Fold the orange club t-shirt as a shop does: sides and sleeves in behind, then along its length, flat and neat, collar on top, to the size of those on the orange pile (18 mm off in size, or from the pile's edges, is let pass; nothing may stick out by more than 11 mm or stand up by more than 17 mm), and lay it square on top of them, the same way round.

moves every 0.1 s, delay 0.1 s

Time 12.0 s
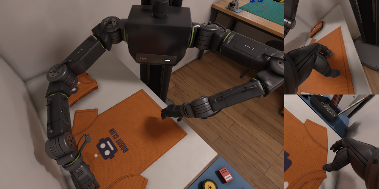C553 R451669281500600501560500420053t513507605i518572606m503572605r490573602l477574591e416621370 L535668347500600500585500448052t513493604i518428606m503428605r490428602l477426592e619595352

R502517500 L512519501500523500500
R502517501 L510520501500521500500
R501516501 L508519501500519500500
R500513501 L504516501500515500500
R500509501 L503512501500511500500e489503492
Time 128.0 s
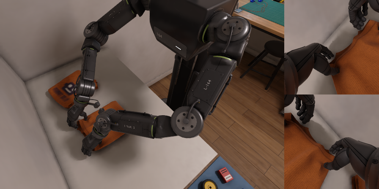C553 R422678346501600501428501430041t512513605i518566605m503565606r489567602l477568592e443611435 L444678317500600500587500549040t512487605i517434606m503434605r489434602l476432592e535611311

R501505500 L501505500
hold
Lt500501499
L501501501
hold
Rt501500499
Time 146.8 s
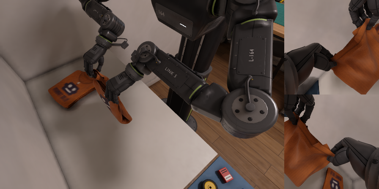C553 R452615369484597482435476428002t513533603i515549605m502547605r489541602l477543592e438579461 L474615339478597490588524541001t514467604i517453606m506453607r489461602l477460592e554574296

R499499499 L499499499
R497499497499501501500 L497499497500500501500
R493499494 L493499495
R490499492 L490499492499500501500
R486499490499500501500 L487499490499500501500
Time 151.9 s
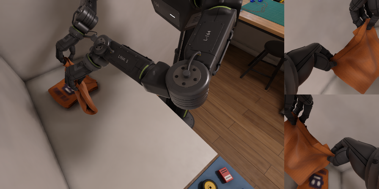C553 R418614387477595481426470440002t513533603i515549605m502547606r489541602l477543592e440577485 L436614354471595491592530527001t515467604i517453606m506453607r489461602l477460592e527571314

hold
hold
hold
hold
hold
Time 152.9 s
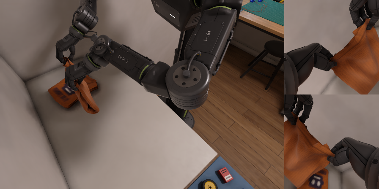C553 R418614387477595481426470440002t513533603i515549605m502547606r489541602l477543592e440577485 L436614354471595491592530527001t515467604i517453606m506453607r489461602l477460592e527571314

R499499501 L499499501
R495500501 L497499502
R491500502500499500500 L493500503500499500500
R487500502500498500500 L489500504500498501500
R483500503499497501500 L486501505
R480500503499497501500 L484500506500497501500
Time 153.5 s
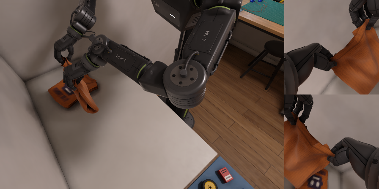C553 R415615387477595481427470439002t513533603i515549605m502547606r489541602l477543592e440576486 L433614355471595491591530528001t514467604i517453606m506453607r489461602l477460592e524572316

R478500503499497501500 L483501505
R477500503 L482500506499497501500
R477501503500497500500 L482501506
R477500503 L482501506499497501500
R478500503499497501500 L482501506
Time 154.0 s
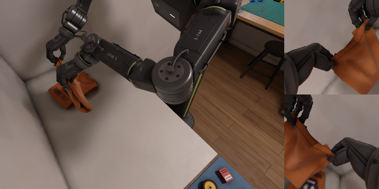C553 R407615388477595479429469437002t513533603i515549605m502547606r489541602l477543592e439575487 L426615357471595490590531531001t514467604i517453606m506453607r489461602l477460592e519573320

R478500503499497501500 L482500505500497501500
R478501503499497501500 L482500505
R478501503500497501500 L482500506500497501500
R478500503500497501500 L482500506e483499515
R478500502 L483500506500497501500e483498515
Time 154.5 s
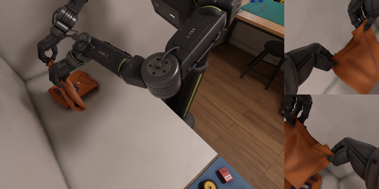C553 R397616389478595478432469434002t513533603i515549605m502547606r489541602l477543592e439573488 L418616359471595488589531534001t514467604i517453606m506453607r489461602l477460592e512574325

R479500502499498501500 L484500505
R482500502499498500500 L486501505500498501500
R486500502499498500500 L489500503500498501500
R490499501e497494495 L492499503
R495499500500499501500 L496499501
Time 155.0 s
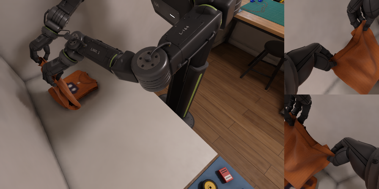C553 R389616390478595477434468432002t513533603i515549605m502547606r489541602l477543592e438571487 L411616361471595488587532537001t514467604i517453606m506453607r489461602l477460592e507573331

R498499500
hold
hold
hold
hold
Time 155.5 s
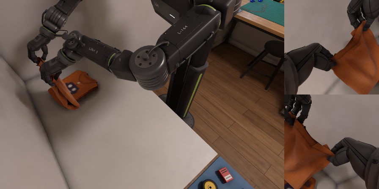C553 R387616390478595476435468431002t513533603i515549605m502547606r489541602l477543592e438570486 L410616362470595487587532537001t514467604i517453606m506453607r489461602l477460592e506574332

hold
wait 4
Re503510498
Re508523499
R502499500e512535496
Re516542494
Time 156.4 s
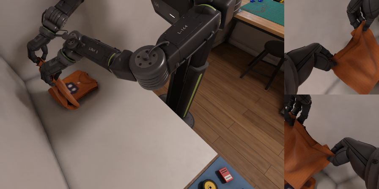C553 R387616389478595476435468431002t513533603i515549605m502547606r489541602l477543592e439573486 L410616361470595487587532537001t514467604i517453606m506453607r489461602l477460592e506573332

Re519545490
Re521545486
R501500501e523544482
Re526543478
Re528542472
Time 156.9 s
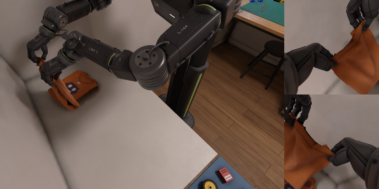C553 R387616389478595476436468431002t513533603i515549605m502547606r489541602l477543592e446589483 L410616361470595487587532537001t514467604i517453606m506453607r489461602l477460592e506573332

Re530540467
R501500501e532536462
Re528528464
hold
hold
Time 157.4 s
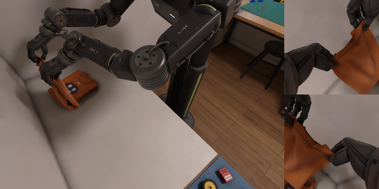C553 R387616390478595476436468431002t513534603i515549605m502547606r489541602l477543592e457605471 L410616361470595487587532537001t514467604i517453606m506453607r489461602l477460592e506573332

R501500501
hold
hold
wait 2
R499498500 L499499501
R496499501500499500500 L497500502500499500500
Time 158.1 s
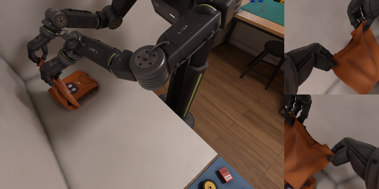C553 R387616390478595476435468431002t513534603i515549605m502547606r489541602l477543592e460607468 L410616361470595487587532537001t514467604i517453606m506453607r489461602l477460592e506573332

R491499501 L493500503
R487500502500498500500 L490500504500498501500
R483500502499498501500 L486500505499498501500
R480500502499497501500 L484500505499498501500
R479500503 L483500506500498501500
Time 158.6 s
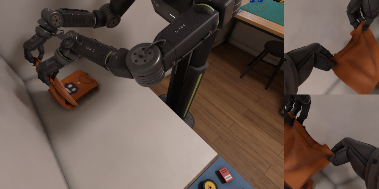C553 R382617390478595476437467430002t513534603i515549605m502547606r489541602l477543592e457605468 L406617363470594486586533539001t514467604i517453606m506453607r489461602l477460592e503574335

R478500503500497501500 L483500505500497501500
R479500503500497501500 L483500505500497501500
R478500502499497501500 L483500506500497501500
R478500502499497500500 L482500506
R478500502 L483500505499498501500
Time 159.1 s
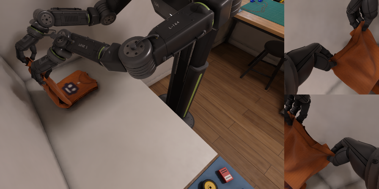C553 R373617391479594474440466427002t514534603i515549605m502547605r489541602l477543592e453599466 L398617365470594485584533542001t514467604i517453606m506453607r489461602l477460592e498574343

R480499502500498501500 L484501505499497501500
R483499502500498501500 L487500504
R487499502500498501500 L490500504500498501500
R491499501 L493499503
L496499501
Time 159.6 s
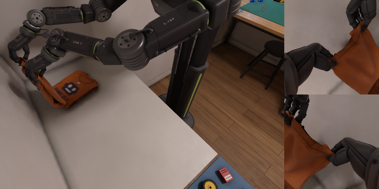C553 R365618392479594473443466425002t514534603i515549605m502547605r489541602l477543592e448593463 L392618367470594484583534544001t514467604i517453606m506453607r489461602l477460592e494573351

R499499500
hold
hold
hold
hold
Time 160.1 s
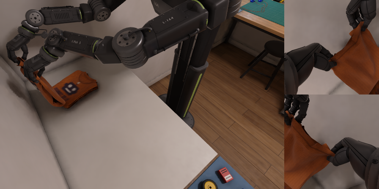C553 R363618392479594473443466425002t514534603i515549605m502547605r489541602l477543592e447592462 L390618367470594484583534545001t514467604i517453606m506453607r489461602l477460592e493573353

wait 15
R503500501499500501500 L502501500
R503503501 L502504501499500501500
R503508503498500501500 L503508503499501502500
R504511503498500501500 L504512504499501503500
R505515505498500502500 L505515504499501503500
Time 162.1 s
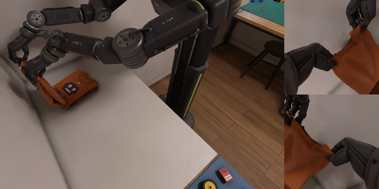C553 R364619392478593472444464426002t514534603i515549605m502547605r489541602l477543592e448593462 L390620368469593483583536544001t514467604i517453606m506453607r489461602l477460592e493574354

R505517505498500502500 L506518505499501503500e500508505
R506519507498500502500 L506518506
R507519507498500502500 L507519507498501502500
R508518509498500502500 L509518508499501502500
R509517509498500502500 L510517509498501503500
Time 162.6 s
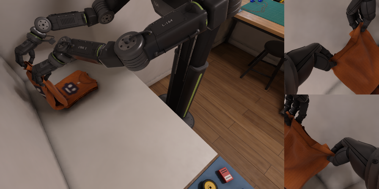C553 R365627395476592469445461426002t514534603i515549605m502547605r489541602l477543592e451597465 L392627370465592482582539542001t514467604i517453606m506453607r489461602l477460592e494577355

R511516511498500501500 L511516510499501503500
R512515511498500501500 L512516511499501503500
R512514512498500501500 L513514511
R513514512498500501500i501483493 L513514511499501502500
R513513512498500501500 L513513512
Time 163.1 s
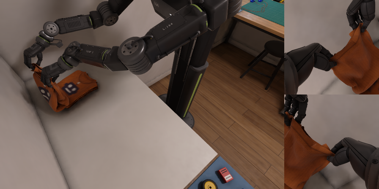C553 R369633399474591467445458428002t514534603i515549605m502547605r489541602l477543592e455602469 L396634374462591481581542541001t514467604i517453606m506453607r489461602l477460592e496582355

R513513512498500501500m502491496 L513514512499501502500
R513513512t503524488 L513513512
R513513512499500501500 L513513512499501502500
R513513512499500501500 L514513513e507515505
R513513512499500502500 L514513512e508516506
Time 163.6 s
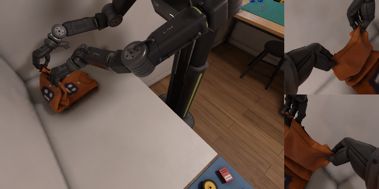C553 R373639404473590465446456429001t514534603i513549605m504547606r489541602l477543592e460607474 L400639379460589481580545539001t514467603i517453606m506453607r489461602l477460592e498587356

R514513513499500501500m500490495 L513513512499501501500e507515506
R514512513498500501500 L513513512499501502500e506512506
R513512513 L513513512
R513512512499500501500r500499500 L513512512
R512512511499500501500 L513512511500500501500
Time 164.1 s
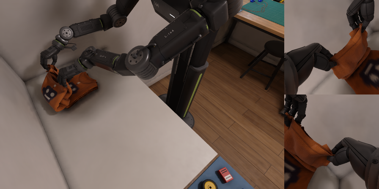C553 R378645409472588463447453429001t513534603i513549605m502547606r489541602l477543592e465611480 L405645384458588480580547538001t514467603i517453606m506453607r489461602l477460592e501592358

R511510510 L512510510500500501500
R509508508 L510508508e507511506
R508506506 L507506506500501501500e507511506
L505503503
R503501502
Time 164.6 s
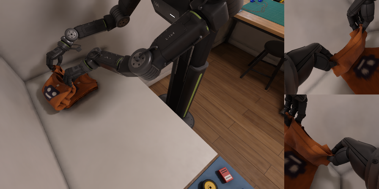C553 R382649412471588462447452430001t513534603i513549605m502547606r489540602l477543592e469613483 L408649388457588480580547537001t514467603i517453606m506453607r489461602l477460592e503596360

hold
hold
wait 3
R503500501 L503501501
R504502502499500501500 L504503503499500501500
R506505505 L506505505
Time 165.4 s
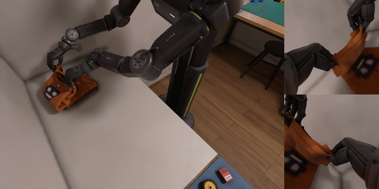C553 R382649413471588462447452430001t513534603i513549605m502547606r489540602l477543592e469613484 L409649388456588480580548537001t514467603i517453606m506453607r489461602l477460592e504597360

R508507507 L508507507
R510509509499500501500 L510509509499501502500
R511510510498500501500 L512511510
R512512511498500502500 L512512510499501503500
R512512511498500502500 L513513511
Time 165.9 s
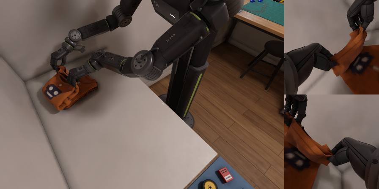C553 R385652416470587461448451430001t513534603i513549605m502547606r489540602l477543592e472614486 L411652391455587480579550536001t514467603i517453606m506453607r489461602l477460592e505600362

R513513512498500502500 L512512511499501502500e510513510
R512513512 L512513512499502502500
R512513512498500501500 L512513512499502503500
R512513511498500501500 L513513511499501503500
R512513511498500502500 L512513511499501503500
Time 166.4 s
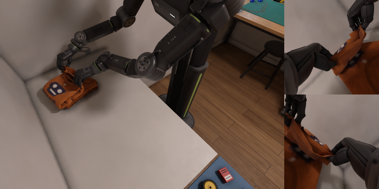C553 R389658420468585458449448432001t513534603i513549605m502547606r489540602l477543592e477617489 L416658395452585479578552534001t514467603i517453606m506453607r489461602l477460592e509604366

R512513511498501502500 L512513510
R511512510 L511512510499501502500
R510511509498501501500 L510511509499501502500
R508509507 L508509507e507508511
R506507505499500501500 L506507505500500502500e508508510
